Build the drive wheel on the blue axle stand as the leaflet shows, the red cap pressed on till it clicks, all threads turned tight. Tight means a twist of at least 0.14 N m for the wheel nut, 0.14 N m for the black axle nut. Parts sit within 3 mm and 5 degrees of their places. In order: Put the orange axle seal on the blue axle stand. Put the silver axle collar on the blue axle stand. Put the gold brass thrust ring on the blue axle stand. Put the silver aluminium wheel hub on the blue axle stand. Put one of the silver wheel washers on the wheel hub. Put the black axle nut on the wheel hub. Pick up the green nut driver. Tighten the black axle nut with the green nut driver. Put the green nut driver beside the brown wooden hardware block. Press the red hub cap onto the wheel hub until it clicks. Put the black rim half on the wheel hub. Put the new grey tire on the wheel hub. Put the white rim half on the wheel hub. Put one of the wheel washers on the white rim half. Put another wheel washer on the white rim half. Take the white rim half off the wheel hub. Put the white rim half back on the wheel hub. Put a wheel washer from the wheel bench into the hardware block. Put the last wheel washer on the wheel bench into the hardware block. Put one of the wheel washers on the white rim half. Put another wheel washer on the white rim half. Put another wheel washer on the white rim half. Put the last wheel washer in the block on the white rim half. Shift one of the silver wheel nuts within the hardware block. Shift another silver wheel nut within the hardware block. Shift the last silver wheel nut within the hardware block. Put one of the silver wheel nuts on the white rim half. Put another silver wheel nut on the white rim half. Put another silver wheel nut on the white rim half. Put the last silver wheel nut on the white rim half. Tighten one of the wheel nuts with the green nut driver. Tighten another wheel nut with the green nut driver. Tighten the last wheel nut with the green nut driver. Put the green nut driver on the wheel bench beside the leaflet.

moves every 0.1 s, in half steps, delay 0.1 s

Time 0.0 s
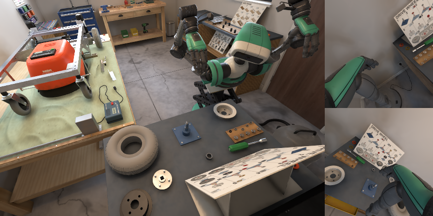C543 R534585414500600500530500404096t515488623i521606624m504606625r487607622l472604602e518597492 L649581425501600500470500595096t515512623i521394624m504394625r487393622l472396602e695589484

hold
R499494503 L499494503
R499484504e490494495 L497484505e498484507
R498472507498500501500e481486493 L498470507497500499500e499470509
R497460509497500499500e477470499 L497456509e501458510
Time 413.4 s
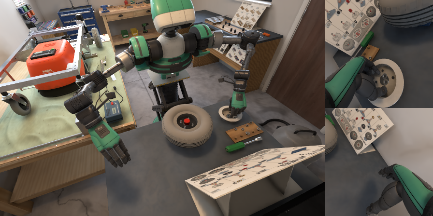C543 R449621325500600500574500433095t515492624i521602626m504602625r488603622l473600604e404600415 L587662406498599512513488598025t515481624i515426626m507456575r490460566l478461560e630594498

L500498500491464496500
L499498502491464496500
L499496502493464497500
L498496499493464497500
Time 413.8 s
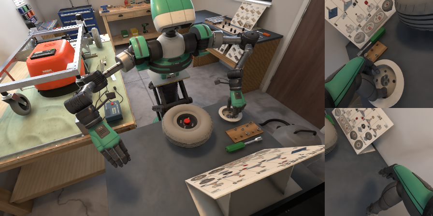C543 R449621325500600500574500433095t515492624i521602626m504602625r488603622l473600604e404600415 L587661406498600505487495599026t515482624i515425626m507456575r490460566l478461560e630595499

L498498499493468497500e498500484
L498498499495474498500
L500498500496484498500
hold
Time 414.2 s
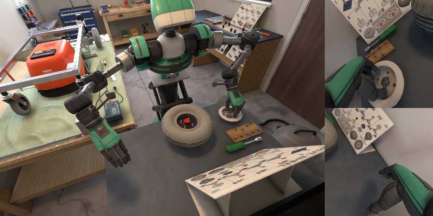C543 R449621325500600500574500433095t515492624i521602626m504602625r488603622l473600604e404600415 L587661406499600500466500594026t515482624i515425626m507456575r490460566l478461560e630596496

hold
hold
L499506502
L499514502501498498500
L499516502
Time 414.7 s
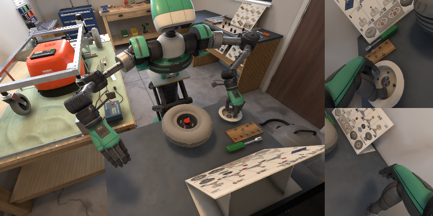C543 R449621325500600500574500433095t515492624i521602626m504602625r488603622l473600604e404600415 L587661406500600500465500594026t515482624i515425626m507456575r490460566l478461560e630596496

L501514503
hold
hold
L500500500
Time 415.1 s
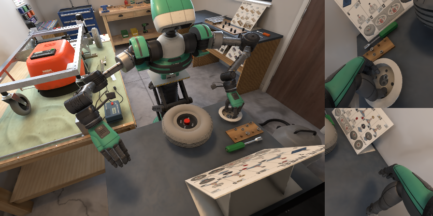C543 R449621325500600500574500433095t515492624i521602626m504602625r488603622l473600604e404600415 L587664406500600500464500593026t515482624i515425626m507456575r490460566l478461560e630597495

hold
Lt500502500i500498500
Lt500507500i500493500
Lt500513500i500488500
Lt500516500i500484500
Lt500518500i500483499
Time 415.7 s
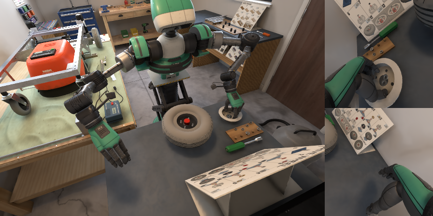C543 R449621325500600500574500433095t515492624i521602626m504602625r488603622l473600604e404600415 L587664406500600500464500593036t515488624i515418626m507456575r490460566l478461560e630597495

Lt501523499i501478498
Lt501528496i501475495
Lt501533491i502471492
Lt502534489i502469490
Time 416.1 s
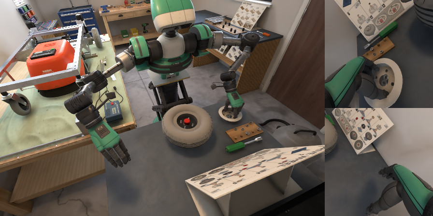C543 R449621325500600500574500433095t515492624i521602626m504602625r488603622l473600604e404600415 L587664406501600500464500593042t515492627i515413628m507456575r490460566l478461560e630597495

Lt502536488i502468489
Lt500539486i501466488
Lt501542485i501467490
Lt497545483
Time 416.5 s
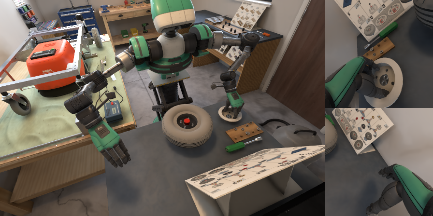C543 R449621325500600500574500433095t515492624i521602626m504602625r488603622l473600604e404600415 L587664406501600500464501593041t517491627i517413626m507456575r490460566l478461560e630597495

Lt498547481
Lt503550479i500466490
L498504504t504550478i500465489
Li500463488
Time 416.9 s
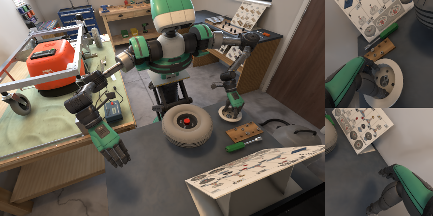C543 R449621325500600500574500433095t515492624i521602626m504602625r488603622l473600604e404600415 L587664406501600499464502593043t515494627i516415627m507456575r490460566l478461560e630597495

Lt503547478i500458485
Li500456482
Li500453480
Li501451478
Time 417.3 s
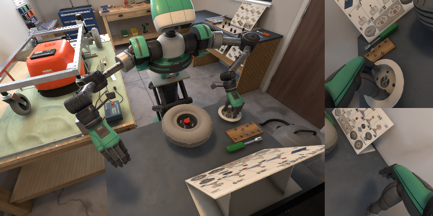C543 R449621325500600500574500433095t515492624i521602626m504602625r488603622l473600604e404600415 L587664406501600498464502593045t516496627i516417629m507456575r490460566l478461560e630597495

Li501449477
hold
Lt504546479
hold
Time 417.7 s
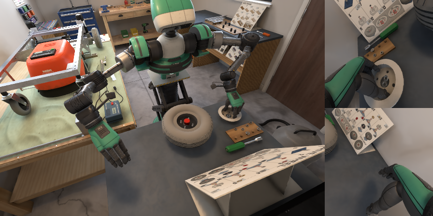C543 R449621325500600500574500433095t515492624i521602626m504602625r488603622l473600604e404600415 L587664406501600498464502593045t516496627i516416629m507456575r490460566l478461560e630597495

Li501450477
hold
Lt504546480
Lt503546480
Lt503545480
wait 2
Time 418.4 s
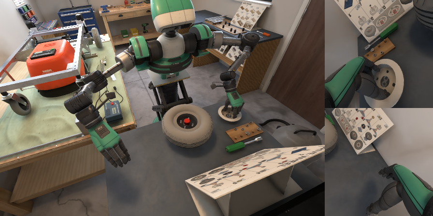C543 R449621325500600500574500433095t515492624i521602626m504602625r488603622l473600604e404600415 L587664406501600499464502593044t517496627i516416628m507456575r490460566l478461560e630597495

hold
Lt504546480
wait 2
Lt503545480
hold
Lt503546480
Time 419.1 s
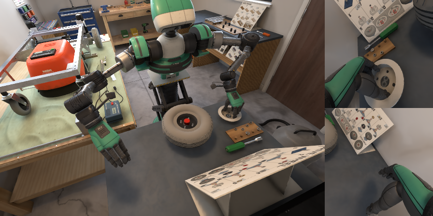C543 R449621325500600500574500433095t515492624i521602626m504602625r488603622l473600604e404600415 L587664406501600499464502593044t517496627i516416629m507456575r490460566l478461560e630597495

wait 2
Lt502545481
Lt503545481
hold
Lt503546480
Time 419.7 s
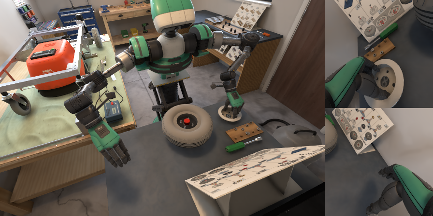C543 R449621325500600500574500433095t515492624i521602626m504602625r488603622l473600604e404600415 L587664406501600499464502593044t517495627i516416628m507456575r490460566l478461560e630597495

hold
Lt503547479
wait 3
Lt503547478
hold
L500504500
hold
L500504500
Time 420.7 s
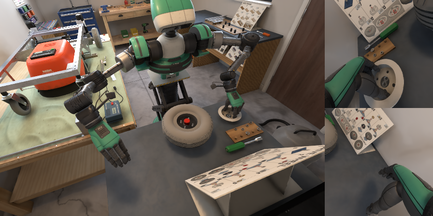C543 R449621325500600500574500433095t515492624i521602626m504602625r488603622l473600604e404600415 L587664406501600499464502593045t517496627i516417629m507456575r490460566l478461560e630597495

L503504499
Lt504546479
L501504498t504545479
L502504496
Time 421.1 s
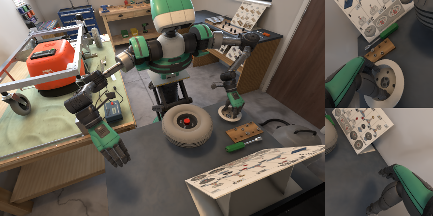C543 R449621325500600500574500433095t515492624i521602626m504602625r488603622l473600604e404600415 L587664405501600499464502593045t517498627i516418629m507456575r490460566l478461560e629597495

hold
hold
Lt503543480i501447477
Lt503543480i501447477
hold
Lt503543480
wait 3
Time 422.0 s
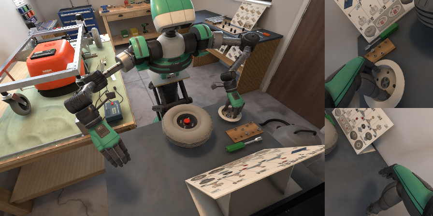C543 R449621325500600500574500433095t515492624i521602626m504602625r488603622l473600604e404600415 L587664405501600499464501593046t517499626i516419629m507456575r490460566l478461560e629597495

Lt502543480
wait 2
L503502499i502447477
L502500501t503542480
L502498501
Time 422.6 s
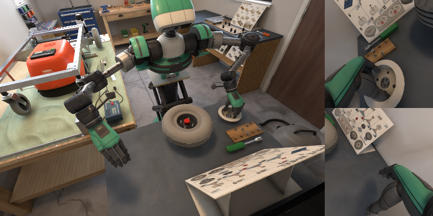C543 R449621325500600500574500433095t515492624i521602626m504602625r488603622l473600604e404600415 L587663405501600499464501593046t517499626i516419629m507456575r490460566l478461560e629597495

L500496500t503543480
L497496497
L494496493t502543480
L490496489i501447477
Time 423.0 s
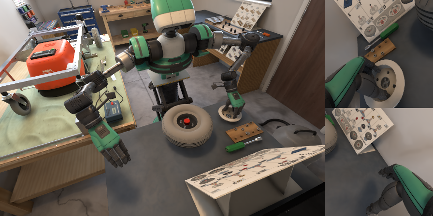C543 R449621325500600500574500433095t515492624i521602626m504602625r488603622l473600604e404600415 L587663405501600500464500593046t517499626i517419629m507456575r490460566l478461560e629597494

L486496487t502542480
L482496486t501542480i500447477
L485496485t501542481
L488496488t501541481
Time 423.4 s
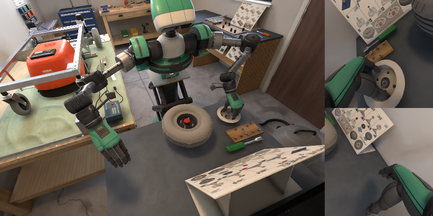C543 R449621325500600500574500433095t515492624i521602626m504602625r488603622l473600604e404600415 L585663402501600500464500593046t517499626i516419629m507456575r490460566l478461560e629597491

L492494492t501541481
L495490496t499541481
L498488499t500541481
L499488502
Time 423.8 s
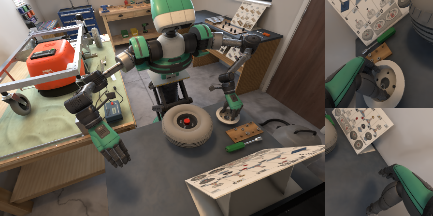C543 R449621325500600500574500433095t515492624i521602626m504602625r488603622l473600604e404600415 L583662400501600500464500593046t515499626i516419629m507456575r490460566l478461560e628597488

L499488502
L500488500t501540482
L500488500e502488501
L500488500
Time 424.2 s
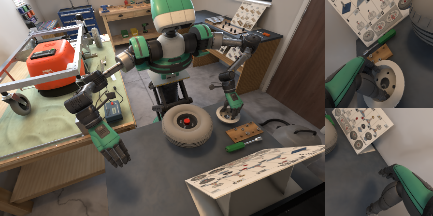C543 R449621325500600500574500433095t515492624i521602626m504602625r488603622l473600604e404600415 L583660400501600500464500593046t515499626i516419629m507456575r490460566l478461560e628597488

L500488500
L500488500
L499490502
L499492502
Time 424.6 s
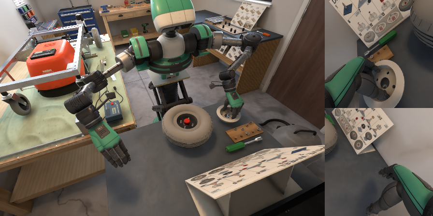C543 R449621325500600500574500433095t515492624i521602626m504602625r488603622l473600604e404600415 L583658400501600500464500593046t515499626i516419629m507456575r490460566l478461560e628595488

Lt501539483
hold
hold
Li501447477
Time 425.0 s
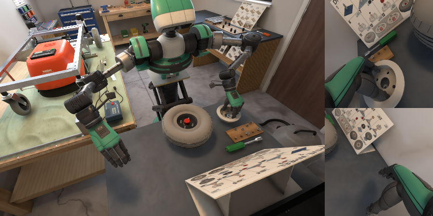C543 R449621325500600500574500433095t515492624i521602626m504602625r488603622l473600604e404600415 L583658400501600500464500593046t515498626i516419629m507456575r490460566l478461560e628595488

Lt502540482
hold
Lt502541482
hold
hold
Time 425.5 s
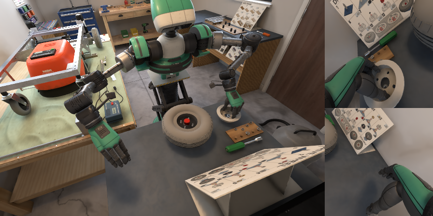C543 R449621325500600500574500433095t515492624i521602626m504602625r488603622l473600604e404600415 L583658400501600500464500593046t516498627i516419629m507456575r490460566l478461560e628595488

Lt502542481
hold
hold
Lt502542480
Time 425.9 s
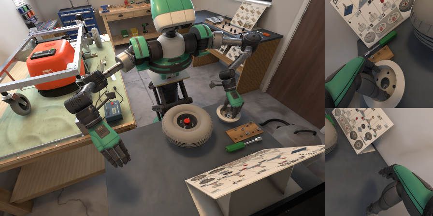C543 R449621325500600500574500433095t515492624i521602626m504602625r488603622l473600604e404600415 L583658400501600500464500593046t516499626i516419629m507456575r490460566l478461560e628595488

hold
hold
Lt502541481
hold
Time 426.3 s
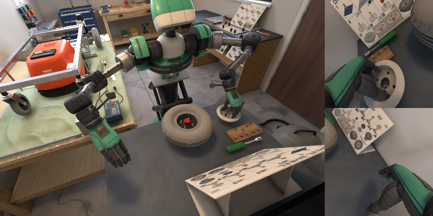C543 R449621325500600500574500433095t515492624i521602626m504602625r488603622l473600604e404600415 L583658400501600500464500593046t515499626i516420629m507456575r490460566l478461560e628595488

Lt503541481
hold
Li500447477
Lt502541482
Lt502540482
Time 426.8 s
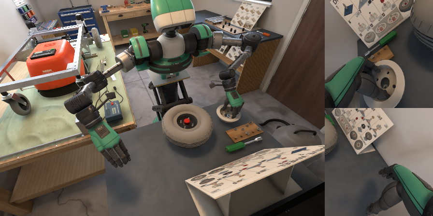C543 R449621325500600500574500433095t515492624i521602626m504602625r488603622l473600604e404600415 L583658400501600500464500593046t516499626i516419629m507456575r490460566l478461560e628595488

hold
Lt502541481
Lt502541481
hold
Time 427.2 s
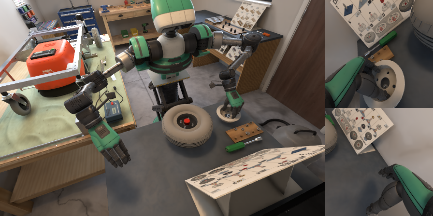C543 R449621325500600500574500433095t515492624i521602626m504602625r488603622l473600604e404600415 L583658400501600500464500593046t516499626i516419629m507456575r490460566l478461560e628595488

hold
L498476499t501540482
L495452498i501447477
L484428493t501540482
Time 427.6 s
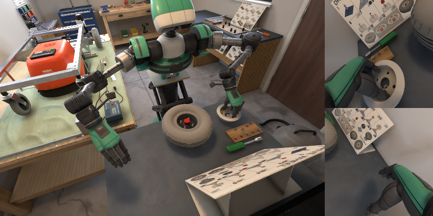C543 R449621325500600500574500433095t515492624i521602626m504602625r488603622l473600604e404600415 L583655400501600500464500593046t516499626i516419629m507456575r490460566l478461560e628594488

L472416490t501540482i501447477
L459410484
L450410480499500502500t501539483e485462454
L441414474497500501500e479456445
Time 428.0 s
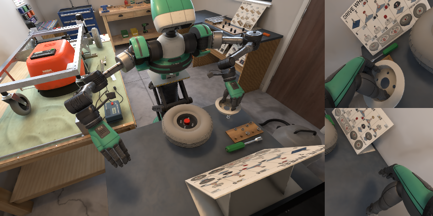C543 R449621325500600500574500433095t515492624i521602626m504602625r488603622l473600604e404600415 L576638398501600500464500593046t516499626i516419629m507456575r490460566l478461560e627590484

L432422470
L421440467
L411458463499502502500
L407476459497502501500
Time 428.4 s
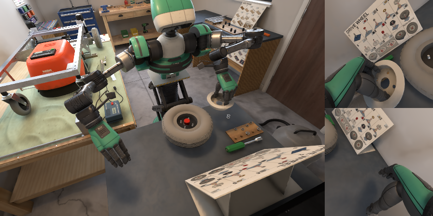C543 R449621325500600500574500433095t515492624i521602626m504602625r488603622l473600604e404600415 L561624392500600499464501593046t515499626i516419629m507456575r490460566l478461560e621582471

L403488457t501540482e438482418
L403496457497500501500e432486422
L403498457e430488430
L405498458497500501500t502540482
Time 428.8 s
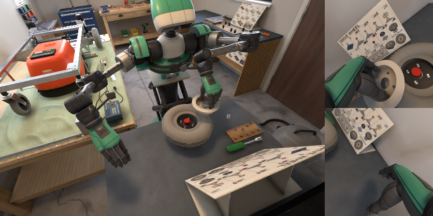C543 R449621325500600500574500433095t515492624i521602626m504602625r488603622l473600604e404600415 L541622383500600497465502594046t515499626i516419629m507456575r490460566l478461560e607579454

L408502461
L424514469497502501500
L447530477
L474538489497500501500
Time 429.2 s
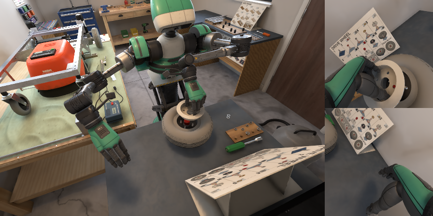C543 R449621325500600500574500433095t515492624i521602626m504602625r488603622l473600604e404600415 L523625376500600496465503594046t515499626i516419629m507456575r490460566l478461560e592579443

L491538496t502540482
L500534500e499512497
L500528500e502504501
L499516502e502502501
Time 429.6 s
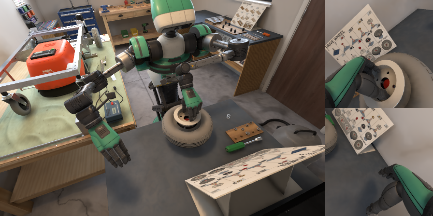C543 R449621325500600500574500433095t515492624i521602626m504602625r488603622l473600604e404600415 L521633375500600496465504594046t516499626i516419629m507456575r490460566l478461560e588582441

hold
Lt502539483
Lt501539483
Lt501539483
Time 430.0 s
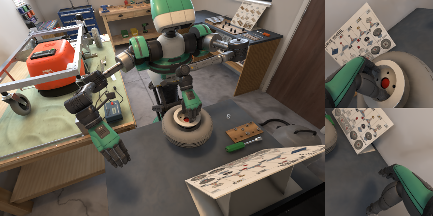C543 R449621325500600500574500433095t515492624i521602626m504602625r488603622l473600604e404600415 L521635375500600495465504594046t516499627i516419629m507456575r490460566l478461560e588583441

hold
hold
Lt502540482
hold
Lt502541482
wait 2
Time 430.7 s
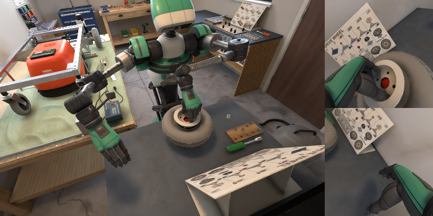C543 R449621325500600500574500433095t515492624i521602626m504602625r488603622l473600604e404600415 L521634375500600495465504594046t516499626i516419629m507456575r490460566l478461560e588583441

hold
Lt502542481
hold
Lt503542480
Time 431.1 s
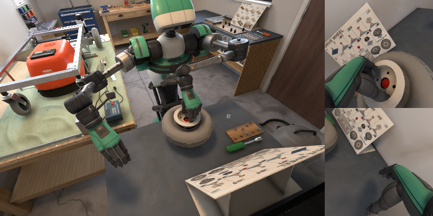C543 R449621325500600500574500433095t515492624i521602626m504602625r488603622l473600604e404600415 L521634375500600495465504594046t516499626i516419629m507456575r490460566l478461560e588583441

hold
hold
Lt502541481
hold
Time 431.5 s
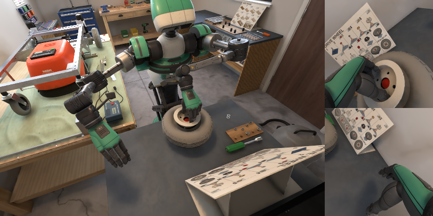C543 R449621325500600500574500433095t515492624i521602626m504602625r488603622l473600604e404600415 L521634375500600495465504594047t516500626i516420629m507456575r490460566l478461560e588583441

Lt503540481
Lt503540482
hold
Lt503539482
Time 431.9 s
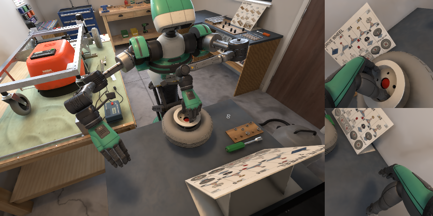C543 R449621325500600500574500433095t515492624i521602626m504602625r488603622l473600604e404600415 L521634375500600495465504594046t516500626i516420629m507456575r490460566l478461560e588583441

hold
Lt502539483
hold
hold
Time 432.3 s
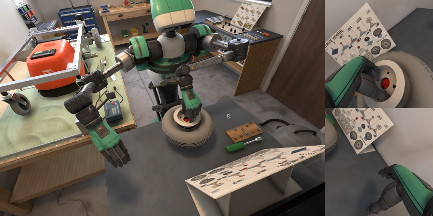C543 R449621325500600500574500433095t515492624i521602626m504602625r488603622l473600604e404600415 L521634375500600495465504594046t517499626i516420629m507456575r490460566l478461560e588583441

Li500447477
hold
Lt502540482
Lt501541482
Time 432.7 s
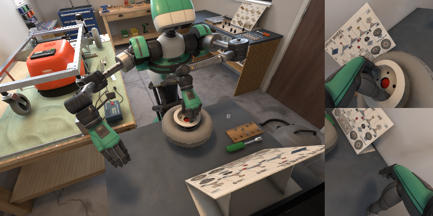C543 R449621325500600500574500433095t515492624i521602626m504602625r488603622l473600604e404600415 L521634375500600495465504594046t516498626i516419629m507456575r490460566l478461560e588583441

hold
Lt500541481
hold
hold
